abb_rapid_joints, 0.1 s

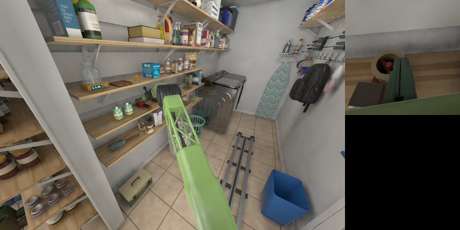R joints -8 55 56 79 33 77, 1246 308 348, 66 64 -40, 74 -66 15, 0. Torso joints 605. Base. Camera 29 178 782, 86 -16 -48, -18 -98 0
MoveAbsJ [-8.5,55.4,55.8,78.9,33.1,77.3], vmax, fine, tool0;
g_MoveTo 0.0;
Set_torso [605.0];
Set_base [0.0,0.0,0.0];

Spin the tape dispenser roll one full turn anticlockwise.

MoveAbsJ [-8.8,57.4,51.7,75.2,33.0,81.8], vmax, fine, tool0;
g_MoveTo 0.3;
Set_base [0.1,0.0,0.0];
